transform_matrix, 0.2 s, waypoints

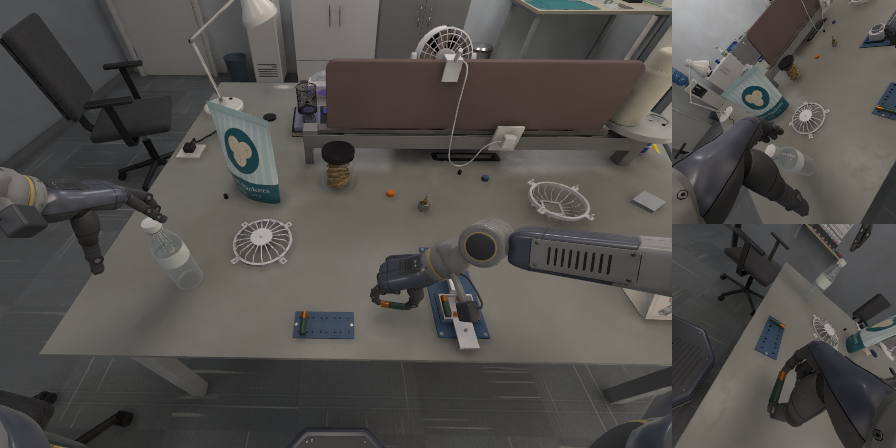R 389 -116 71, 0 0 -100, 17 99 0, 30, tips 15 15 124, 15 75 125, 6 45 62, -10 42 56, -22 41 51. L 407 337 255, 0 0 -100, -91 42 0, 96, tips 15 12 123, 21 -106 124, 4 -106 125, -13 -107 122, -28 -104 102. Base. Head 0 48. Camera 111 0 624, 67 0 -75, 0 -100 0
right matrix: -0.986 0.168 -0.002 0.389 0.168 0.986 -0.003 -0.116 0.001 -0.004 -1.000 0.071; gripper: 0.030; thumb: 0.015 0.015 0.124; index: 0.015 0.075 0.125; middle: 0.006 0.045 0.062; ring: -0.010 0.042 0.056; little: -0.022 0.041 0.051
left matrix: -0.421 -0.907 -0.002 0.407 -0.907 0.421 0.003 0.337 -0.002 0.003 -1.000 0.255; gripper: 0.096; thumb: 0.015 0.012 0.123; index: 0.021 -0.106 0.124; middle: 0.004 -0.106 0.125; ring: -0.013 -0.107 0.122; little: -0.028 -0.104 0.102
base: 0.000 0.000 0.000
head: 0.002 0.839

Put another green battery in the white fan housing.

right matrix: -0.995 -0.102 -0.002 0.390 -0.102 0.995 -0.004 -0.144 0.002 -0.004 -1.000 0.074; gripper: 0.015; thumb: 0.016 0.030 0.122; index: 0.017 0.060 0.122; ring: -0.010 0.041 0.057; little: -0.021 0.041 0.052
left matrix: -0.410 -0.912 0.005 0.408 -0.912 0.410 0.003 0.338 -0.005 -0.004 -1.000 0.254
head: -0.001 0.845
